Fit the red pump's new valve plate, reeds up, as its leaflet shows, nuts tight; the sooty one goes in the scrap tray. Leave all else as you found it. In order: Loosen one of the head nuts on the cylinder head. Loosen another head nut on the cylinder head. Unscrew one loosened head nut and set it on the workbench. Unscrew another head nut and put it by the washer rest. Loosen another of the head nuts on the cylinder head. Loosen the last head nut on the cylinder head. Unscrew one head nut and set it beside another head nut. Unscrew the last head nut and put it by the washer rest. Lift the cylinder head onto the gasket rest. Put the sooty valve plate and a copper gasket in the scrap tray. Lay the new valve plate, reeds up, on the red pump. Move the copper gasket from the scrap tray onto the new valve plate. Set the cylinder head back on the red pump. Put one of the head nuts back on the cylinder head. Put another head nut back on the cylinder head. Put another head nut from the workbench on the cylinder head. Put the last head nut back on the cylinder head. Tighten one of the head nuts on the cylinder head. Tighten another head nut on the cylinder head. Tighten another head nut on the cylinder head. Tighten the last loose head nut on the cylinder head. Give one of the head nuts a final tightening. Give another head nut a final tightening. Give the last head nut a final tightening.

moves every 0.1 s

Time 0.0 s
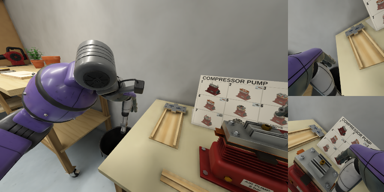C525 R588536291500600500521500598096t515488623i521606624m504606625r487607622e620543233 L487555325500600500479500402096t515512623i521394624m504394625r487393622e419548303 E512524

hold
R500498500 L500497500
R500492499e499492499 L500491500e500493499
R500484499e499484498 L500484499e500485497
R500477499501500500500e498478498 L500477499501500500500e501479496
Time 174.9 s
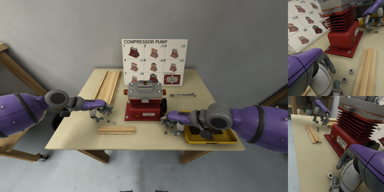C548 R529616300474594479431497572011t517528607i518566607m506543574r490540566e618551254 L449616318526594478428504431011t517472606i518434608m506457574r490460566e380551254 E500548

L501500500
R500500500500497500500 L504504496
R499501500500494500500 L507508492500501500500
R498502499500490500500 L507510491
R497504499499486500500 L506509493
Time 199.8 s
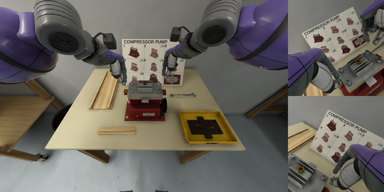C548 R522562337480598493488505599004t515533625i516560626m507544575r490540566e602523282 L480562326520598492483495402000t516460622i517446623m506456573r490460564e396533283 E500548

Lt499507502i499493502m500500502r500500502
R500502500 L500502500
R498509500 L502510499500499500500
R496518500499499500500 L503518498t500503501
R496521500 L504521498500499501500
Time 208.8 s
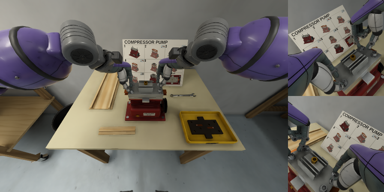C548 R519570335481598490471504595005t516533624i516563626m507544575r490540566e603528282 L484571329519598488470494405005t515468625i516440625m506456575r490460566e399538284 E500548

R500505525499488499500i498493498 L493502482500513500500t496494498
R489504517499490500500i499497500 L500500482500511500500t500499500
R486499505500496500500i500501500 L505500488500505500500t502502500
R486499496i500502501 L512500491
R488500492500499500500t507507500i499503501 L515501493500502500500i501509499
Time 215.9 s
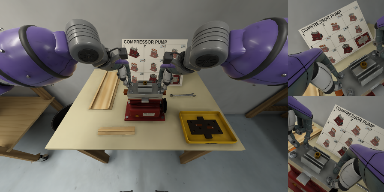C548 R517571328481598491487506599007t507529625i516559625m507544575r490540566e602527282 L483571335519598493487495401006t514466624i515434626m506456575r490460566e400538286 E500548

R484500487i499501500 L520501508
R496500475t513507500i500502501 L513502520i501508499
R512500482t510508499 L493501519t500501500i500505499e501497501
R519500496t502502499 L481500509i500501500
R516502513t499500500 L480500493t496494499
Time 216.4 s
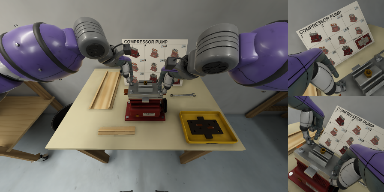C548 R519570322480598492487505599007t517534624i516568627m507544575r490540566e604527281 L483571340520598492486495401010t518473625i516440625m506456575r490460566e404537289 E500548

R505502523i500488497e497498503 L490500480t493490498
R488500518i500493498 L507500480t498495499
R479500504i500499499 L518500491t500499500
R484500487i500501501 L520501508t501501500
R496501476t513507500i500502501 L514502520i501508498
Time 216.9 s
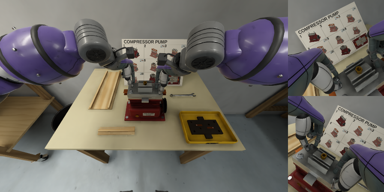C548 R514571324480598491486506599006t512530625i516560625m507544575r490540566e600526284 L487571337520598492486495401005t515466624i515438626m506456575r490460566e404537289 E500548

R511501482t510508499 L494501520i501506499
R520500496t502502500 L481500509i500501500
R517501513t499500500 L480500493t497493499
R505502523i500489497e497498503 L491500480t494490498e485497488
R488501517i500495498 L507499481t498496499
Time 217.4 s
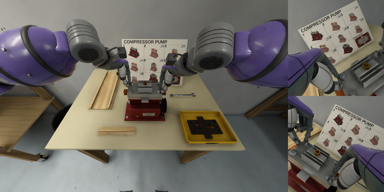C548 R518571328480598491487506599005t514532625i516560625m507544575r490540566e603527281 L482571335520598493486495401004t515466624i515438626m506456575r490460566e400538286 E500548

R479499504t499499500i499499500 L518499491t500499500
R484500486t505502500i499501501 L519502508t501501500
R495501475t513505500 L512502520i502510498
R510501481t513507500i500501500 L493501520t500501500
R520500496t503502500 L481500510i500501500
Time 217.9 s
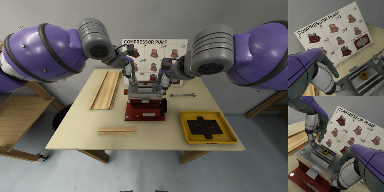C548 R516571322480598492486505599008t517534624i515570627m507544575r490540566e602527282 L486571340520598492485495401010t522473625i516441625m506456575r490460566e405538290 E500548

R516501513t499500500i500493498 L480500493t495494499
R504501523i501488497e495497504 L489502479t492492498i499499500
R487500518 L507501479t497496499
R479500503i500499500 L518500491t500499500e510497509
R485501486i499502501 L519501508t500501500
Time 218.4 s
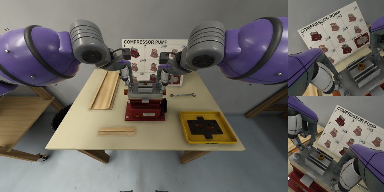C548 R514571327481598491486506599011t510525625i516559625m507544575r490540566e601526284 L486571335520598493486495401007t514466624i514432627m506456575r490460566e402537287 E500548

R497501477t509511499 L513501520i502510498
R512500483i500501500 L494500520i501507499
R521500495t500501500 L481499511t500499500i500501500
R520501506i501493498 L479500500t497493499
R513501512i501488498 L484502492t493491498
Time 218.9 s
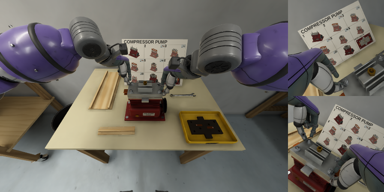C548 R520571323480598492487506599004t515534625i516562625m507544575r490540566e605527279 L482571339520598492486495401005t516468625i516440625m506456575r490460566e402537287 E500548

R505500511i500493499 L493501492t498496499i500499500
Ri500499500 Lt499500500
L500500499
Lt501501500
R500500501 L500500499
R496500506 L501500493t501500500
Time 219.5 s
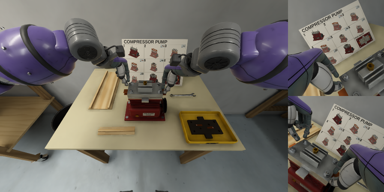C548 R521571326480598492487506599003t515533625i516560625m507544575r490540566e605527279 L481571337520598492486495401004t515467624i516440625m506456575r490460566e400538286 E500548

R490501510501500500500 L505499487500501500500
R482501507e486497514 L513499488
R478500499e484496515 L521500494
R484500486t505502500e493496507 L522501508
R496501475i500501500 L521501520
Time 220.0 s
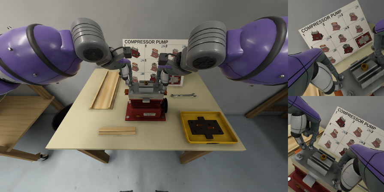C548 R514570325481598492486505599006t507531624i516560625m507544575r490540566e601526284 L487571337520598493486495401005t515467624i515438626m506456575r490460566e403537288 E500548

R512503480t519503501 L508501519
R521501496t506502500 L484501510e489497492
R516502513t501500500 L480501492
R504506522t499499500i499495499 L491503478t494495499
R493503519i499497500 L503501482
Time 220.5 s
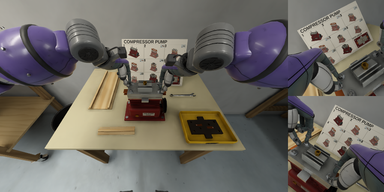C548 R518571327480598492487505599006t514531625i516560625m507544575r490540566e603527281 L482571335520598493485495401005t515467624i515437626m506456575r490460566e400537286 E500548

R489500508t499500500i499499500 L508500491t499500500
R486499500t503504500i500501501 L513500495i501505499
R486499496t507507500i500501500 L517500497499502500500i501508498
R492500485501493501500t513508500 L515501509499509500500i502513498
R499500475500486501500t516510500e512499488 L506502521499514500500i502514497
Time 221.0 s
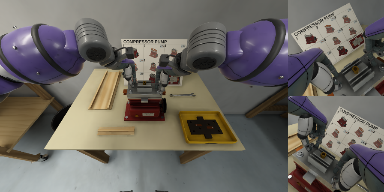C548 R514571324481598491480505598005t512531625i516560625m507544575r490540566e600527284 L488571336518598490478494403004t514467624i516440625m506456575r490460566e404537289 E500548

R505500481500489500500t516509499 L496501520500511499500i500504499
R511500494t503501500 L492500512i500498500
R515501502t498498500 L488501507i499496501
R517501506500500500500t495497500i499495499 L485501504500501501500t494493499
R511501518500494499500t496498500i497493498 L487503493500508501500t492494499
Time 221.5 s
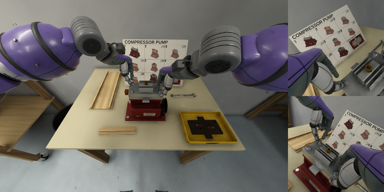C548 R517571322480598490470504595006t516534624i518566627m507544575r490540566e607528279 L484571340518598488470494405004t516467624i516440625m506456575r490460566e403538288 E500548

R504501529500489498500i496492498 L494502481500513500500t495496499
R494500519500490500500i499492498 L502499482500510500500t499500500
R488500505500496500500i500499500 L505500488t502501500
R486500496i500502500 L511501491
R487500492500499500500t507505500 L516501493499503500500t501501500i501507499
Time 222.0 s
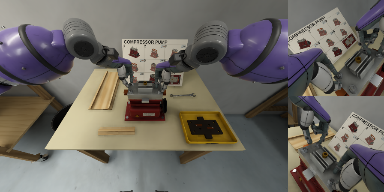C548 R515571328484598487460505592010t504527624i516559625m507544575r490540566e603528282 L484571334517598487460495409008t515466624i514429627m506456575r490460566e399538285 E500548

R496500482500492501500t513508500 L520501503499510500500t500501500i502511498
R506499475500487501500t516510499e515499485 L514501517500514500500i502514497e514498512
R511500484501490500500t513509499e515498484 L503501520500511500500i501505499
R513500498500496500500t501501499 L495500513500504500500i500499500
R514501505t497498500 L489500510i499497501
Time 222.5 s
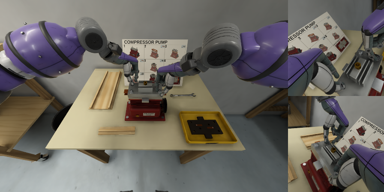C548 R517571322485598485447504585005t519536624i516568627m507544575r490540566e607528278 L488571340515598484446494416007t521471625i516442625m506456575r490460566e405538290 E500548

R515501509i500492499 L486501509t493495499i499497501
R513502515t497498501i499488498 L485503502t492496499
R507502517i500485497 L487503495t495496499i500499500
R501500510i500491498 L491499494t500499500
Ri500499500 Lt502501501
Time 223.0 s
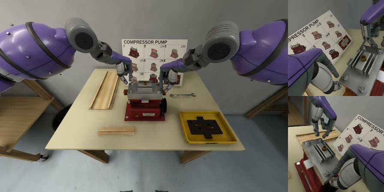C548 R521571327485598485448505585002t515533625i516555624m507544575r490540566e607529278 L482571340515598485446495416002t513466624i516440625m506456575r490460566e400538286 E500548

R500500501i499503501
Ri499505501 Lt501501500
R500499500 L500499499
R502491499 L496491496501500501500
R508484497502500499500 L489483491502500502500
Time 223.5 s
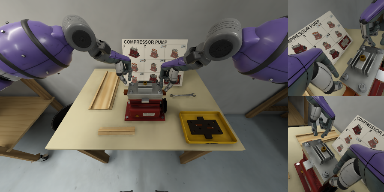C548 R521569327485598485448505585004t515533625i516560625m507544575r490540566e607528277 L480569339514598485446495416004t515467624i516440625m506456575r490460566e400537285 E500548

R522484492505501495500 L476484480505499504500
R536488488507502493500 L465489469507498507500
R541491486508502492500 L460492465508498508500
R540493487507501492500 L461493466507499508500
R530495490505501493500 L471495475505499506500
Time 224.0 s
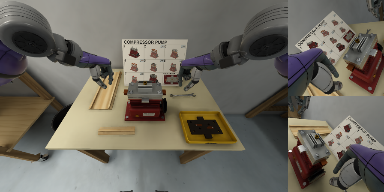C548 R540564322497600498450500587004t515533625i516560626m507544575r490540566e616526264 L462564324502600498449500414004t515467624i516440625m506456575r490460566e386534270 E500548

R519497494503501496500 L481497484503499504500
R509499498501500498500 L491499493
L497500498
hold
hold
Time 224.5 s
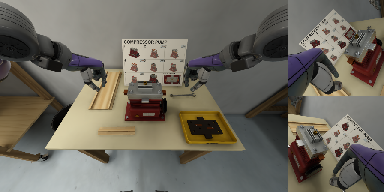C548 R543563321500600500451500587004t515533625i516560626m507544575r490540566e618526259 L458563321500600500450500414004t515467624i516440625m506456575r490460566e382533264 E500548

hold
Lt500505501i499493501
Lt500518503i499478503
Lt500531502i498464501
Lt500539498i499463497
Lt501530496i501476495
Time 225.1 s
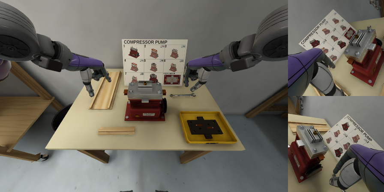C548 R543563321500600500451500587004t515533625i516560626m507544575r490540566e618526259 L458563321500600500450500414058t515502626i514401626m506456575r490460566e382533264 E500548

hold
Lt500506498
hold
Ri500501500
Rt500495501i499507502
Rt500482502i499522502
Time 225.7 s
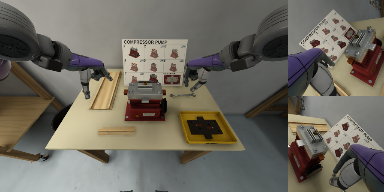C548 R543563321500600500451500587005t515532625i515562626m507544575r490540566e618526260 L458563321500600500450500414069t515512623i515399625m506456575r490460566e382533264 E500548

Rt500467501i498535500
Rt501465499i500537497
Rt500471496i501525496
hold
Rt500492498
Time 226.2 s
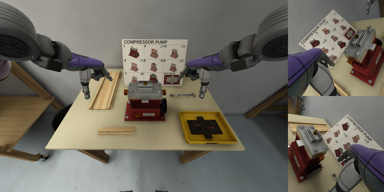C548 R543563321500600500451500587068t515491624i515605624m507544575r490540566e618526259 L458563321500600500450500414070t515512623i515399625m506456575r490460566e382533264 E500548

hold
hold
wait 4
R495501503500497500500t500503501i500497501e498497505 Lt500491501i500502500
R488502507501493500500t500509502i500492502e494496511 Lt500486501i500508500
R478502513501488500500t500511501i500489501 Lt500485500i500510500
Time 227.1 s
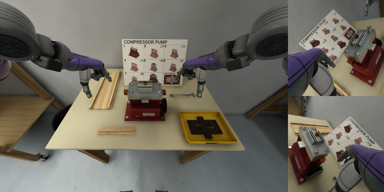C548 R540563323500600501445499583064t515493624i515600625m507544575r490540566e617525262 L458563321500600500450500414056t515502624i515405627m506456575r490460566e382533264 E500548

R470503518500484500500t500512501i500487500 Lt500487493
R462504522500480500500t500509498i500489494 Lt500487486i499508491
R458505525500477500500t500509493i500488487 Lt501489484i500511484
R459506524500478500500t500511485i501489483 Lt501491488i501510483
R466506520501481500500t501511484i501490488e471501530 Lt501489494i501509489
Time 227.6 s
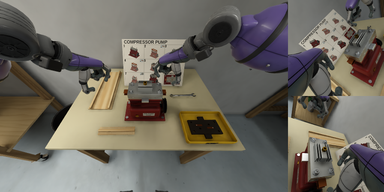C548 R520566334500600500418500558035t516511615i516579611m507544575r490540566e604526280 L458563321500600500450500414029t516483607i516422609m506456575r490460566e382533264 E500548

R478514513501488500500t501509488i501490494 Lt501490498i502510496
R490522506501494500500t501511494i501490499 Lt501489500i501510500
R498523502t501510498i502489500 Li501510500
R500516500t500504499i500495500 Li500505500
R500508500t500501500i501495500 Lt499503500i500502499
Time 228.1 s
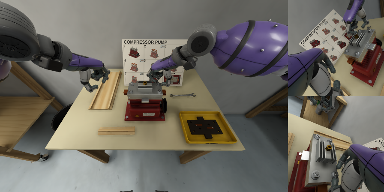C548 R516575337501600501414500550016t517524606i517566608m507544575r490540566e599530285 L458563321500600500450500414011t517471607i517435608m506456574r490460566e382533264 E500548

Ri500495500 Lt500500498i501507497m500500498r500500498
Rt500502500 Lt500501500i500502500m500500499r500500499
Rt500504500i500495500 Lt501497500m500500501
Rt501505500i501495500 Lt501495499i501503500m500500499
Rt501505500i501495500 Lt500498500i500499500m500500501r500500501
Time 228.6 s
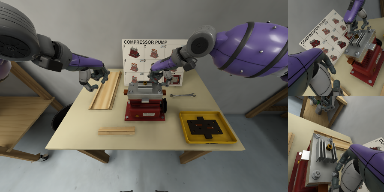C548 R516575337500600501414500551009t517527606i518559608m507544575r490540566e599530285 L458563321500600500450500414007t518469606i518439607m506456573r490460565e382533264 E500548

Rt501505500i501495500 Li500499500
Rt500505500i500500499 Li499497501
Rt500504500
Rt500504500
Rt500504500
Rt500502499i500497499m499500499
Rt500506496i501492496m500500497r500500497
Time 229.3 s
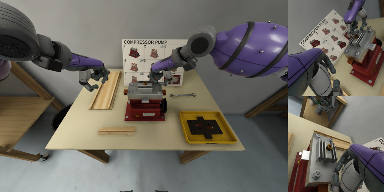C548 R516575337500600501414500551002t517534607i518558608m506544574r490540566e599530285 L458563321500600500450500414009t517470606i518436608m506456574r490460566e382533264 E500548

Rt501504497i501494497
R500500500t500505497i501493497m500500497r500500497
Rt500506497m500500497r500500497
R500499500t501507497i502492497m500500497
Ri502492496m500500497r500501498
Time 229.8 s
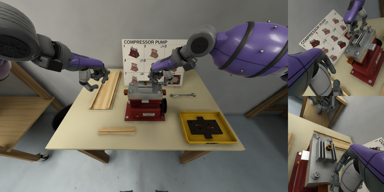C548 R516575337500600501414500551002t518534606i519557608m507544569r490540562e599530285 L458563321500600500450500414009t517470606i518436608m506456574r490460566e382533264 E500548

Rt501509496i502491495r500501498
hold
Rt500511495i501490494m500500499
hold
Rt501512494i502488493m500500498r500500499
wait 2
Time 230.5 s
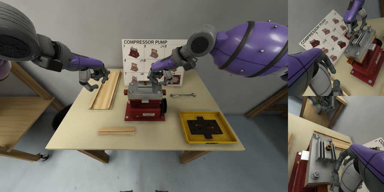C548 R516575337500600501414500551001t518534607i523556608m506544566r490541559e599530285 L458563321500600500450500414009t517470606i518436608m506456574r490460566e382533264 E500548

Rt502513493i498487492m500501499r500501499
Rt501514492i497487491r500501498
hold
Rt503515491i500486490m500500499
hold
Rt504516490i501484489m500500498r500500499
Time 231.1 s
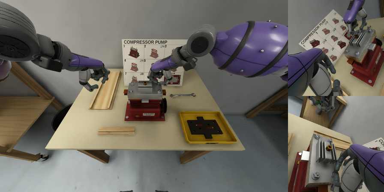C548 R516575337500600501414500551001t516534607i521557608m506545565r490542557e599530285 L458563321500600500450500414009t517470606i518436608m506456574r490460566e382533264 E500548

hold
hold
R501500501
hold
hold
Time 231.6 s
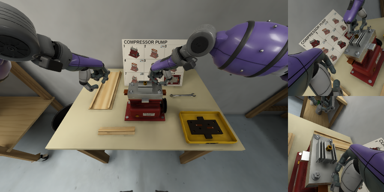C548 R516575337501600501414500550002t517534607i519557609m506545563r490542556e599530285 L458563321500600500450500414009t517470606i518436608m506456574r490460566e382533264 E500548

hold
R501500500500512500500
R502500500500524500500
R502500500500530500500
R502500500500530501500
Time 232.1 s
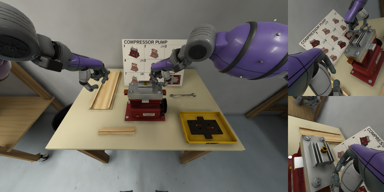C548 R516575337501600500434500575002t516534607i519557608m506545563r490542556e599529285 L458563321500600500450500414009t517470606i518436608m506456574r490460566e382533264 E500548

R502500500500530501500e495494504
R502500499500530500500
R502500499500530499500
R502500499500530500500
R502500499500530500500
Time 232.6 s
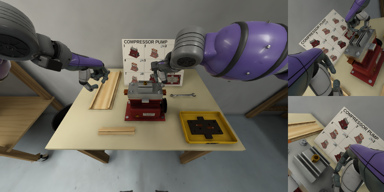C548 R516574337500600500481500598002t515534607i519557609m506545563r490542556e595527289 L458563321500600500450500414009t517470606i518436608m506456574r490460566e382533264 E500548

R502500499500528500500e482495512
R502500499500519500500t506517490r500501499
Rt506514493i503487492
R502500499500500499500t503505498i501495498r499500500
R502500499500498499500t501500500i501500500r500499501
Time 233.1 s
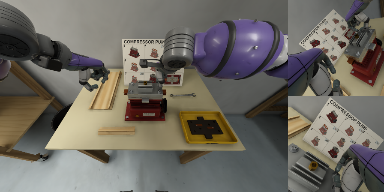C548 R516574337500600500500500600002t514534607i518558609m506545563r490543556e590526292 L458563321500600500450500414009t517470606i518436608m506456574r490460566e382533264 E500548

R502499499500498500500t500499500i500501500
R502497499t500497500i500502499
R501494499i499503500
R500492500t500495500i499506499m500500502r500500501
R499494500t501498499m500499505r500499505
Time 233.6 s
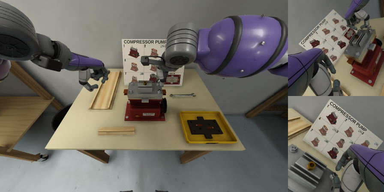C548 R517572337500600500499500600009t515530607i518562608m506545564r490542557e590525292 L458563321500600500450500414009t517470606i518436608m506456574r490460566e382533264 E500548

Rt502499499i500503499m500500506r500498506
Rm500500506r500498506
Rt502501500m500500506r500499505
R501498500
R502490499500499500500m500499503
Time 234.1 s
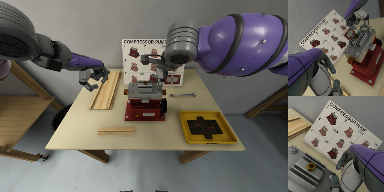C548 R517571337500600500499500600009t517530606i518564608m507544573r490540565e590524292 L458563321500600500450500414009t517470606i518436608m506456574r490460566e382533264 E500548

R506483496500497500500
R518485489500491500500
R530490482500484500500
R540493476500478500500e547501456
R545494474499476500500
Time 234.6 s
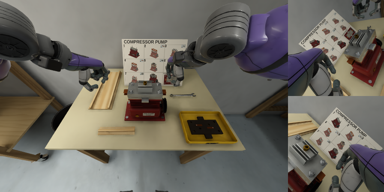C548 R530565328500600501473499596008t517530606i518564608m507543574r490540565e604523280 L458563321500600500450500414009t517470606i518436608m506456574r490460566e382533264 E500548

R541494476499478500500 L501500500500499500500
R533495480499482500500 L502500500500497500500
R523497486500488500500 L504501501500492500500
R514499492500493500500 L507501502500488500500e506496511
R506500497499496500500 L510501502500482500500
